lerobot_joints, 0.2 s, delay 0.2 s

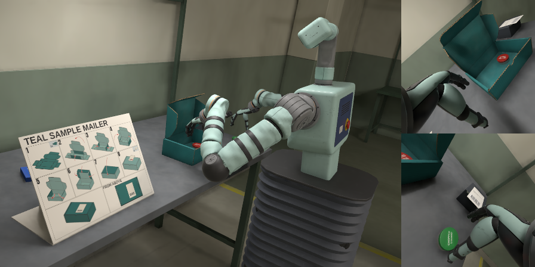R joints 23 66 -22 116 65 -80 68, 484 -332 872, 0 0 -100, 100 -3 0, 79, tips 13 -6 105, 18 85 106, 3 85 105. L joints 32 44 -23 132 69 -106 80, 447 153 930, 3 -15 -99, -98 20 -6, 75, tips 13 5 104, 18 -83 106, 3 -83 106. Torso joints 239. Base. Camera -279 1414 1441, 47 -82 -32, -84 -53 14
{"right_j1.pos": 23.1, "right_j2.pos": 66.1, "right_j3.pos": -21.6, "right_j4.pos": 116.3, "right_j5.pos": 64.6, "right_j6.pos": -80.1, "right_j7.pos": 67.8, "right_grip.pos": 98, "right_thumb_x.pos": 12.5, "right_thumb_y.pos": -6.2, "right_thumb_z.pos": 104.6, "right_index_x.pos": 18.2, "right_index_y.pos": 85.0, "right_index_z.pos": 105.5, "right_middle_x.pos": 3.0, "right_middle_y.pos": 85.1, "right_middle_z.pos": 105.0, "left_j1.pos": 32.4, "left_j2.pos": 43.8, "left_j3.pos": -23.3, "left_j4.pos": 131.5, "left_j5.pos": 69.4, "left_j6.pos": -105.7, "left_j7.pos": 79.8, "left_grip.pos": 93, "left_thumb_x.pos": 12.6, "left_thumb_y.pos": 4.6, "left_thumb_z.pos": 104.4, "left_index_x.pos": 18.0, "left_index_y.pos": -82.9, "left_index_z.pos": 105.5, "left_middle_x.pos": 3.2, "left_middle_y.pos": -82.9, "left_middle_z.pos": 105.5, "t1.pos": 239.5, "forward.pos": 0.0, "left.pos": 0.0, "turn_left.pos": 0.0}

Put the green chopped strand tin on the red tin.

{"right_j1.pos": 20.7, "right_j2.pos": 62.1, "right_j3.pos": -23.8, "right_j4.pos": 113.3, "right_j5.pos": 57.7, "right_j6.pos": -75.8, "right_j7.pos": 65.7, "right_grip.pos": 98, "right_thumb_x.pos": 12.6, "right_thumb_y.pos": -6.2, "right_thumb_z.pos": 104.7, "right_index_x.pos": 18.1, "right_index_y.pos": 85.0, "right_index_z.pos": 105.5, "right_middle_x.pos": 3.0, "right_middle_y.pos": 85.1, "right_middle_z.pos": 104.9, "left_j1.pos": 32.4, "left_j2.pos": 43.8, "left_j3.pos": -23.3, "left_j4.pos": 131.5, "left_j5.pos": 69.4, "left_j6.pos": -105.7, "left_j7.pos": 79.8, "left_grip.pos": 93, "left_thumb_x.pos": 12.3, "left_thumb_y.pos": 4.1, "left_thumb_z.pos": 104.4, "left_index_x.pos": 18.0, "left_index_y.pos": -82.5, "left_index_z.pos": 105.5, "left_middle_x.pos": 3.2, "left_middle_y.pos": -82.8, "left_middle_z.pos": 105.6, "t1.pos": 239.5, "forward.pos": 0.0, "left.pos": 0.0, "turn_left.pos": 0.0}
